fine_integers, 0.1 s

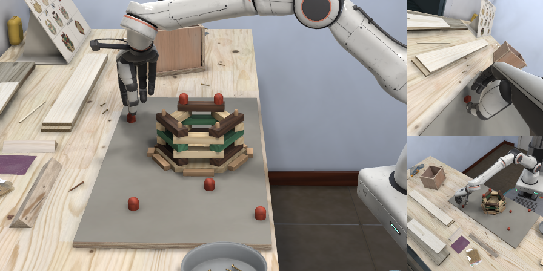R 694 -438 67, 0 0 -100, 4 -100 0, 40, tips 21 36 176, 30 97 178, 6 97 177, -18 98 173, -39 100 155. Base. Camera 829 1246 736, -18 -89 -42, -98 20 -1
69437,-43833,6677,31387,566,33,3991,2095,3588,17622,2974,9725,17766,578,9693,17730,-1763,9785,17256,-3898,10034,15510,0,0,0

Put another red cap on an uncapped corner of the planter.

69428,-43815,6515,31363,562,53,4047,2104,3512,17626,2980,9778,17766,582,9686,17711,-1761,9799,17259,-3897,9976,15511,0,-12,0
